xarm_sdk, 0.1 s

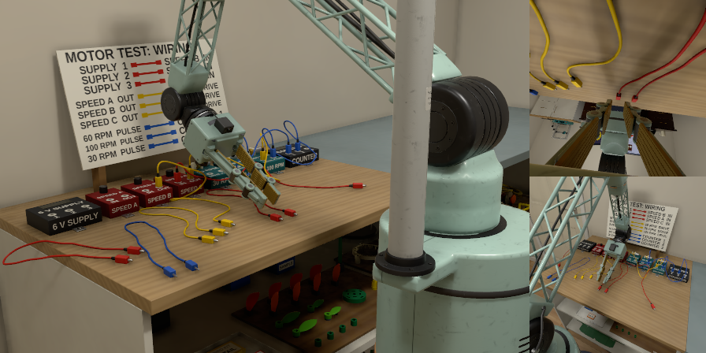R 478 22 53, -85 1 -53, -1 -100 0, 30. Camera -522 988 489, 69 -67 -27, -70 -71 -2
arm.set_servo_cartesian([478.1, 22.5, 52.8, -179.9, 58.0, -0.3])
arm.set_gripper_position(144)

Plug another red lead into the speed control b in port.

arm.set_servo_cartesian([477.0, 22.6, 50.8, -179.8, 57.8, -0.2])
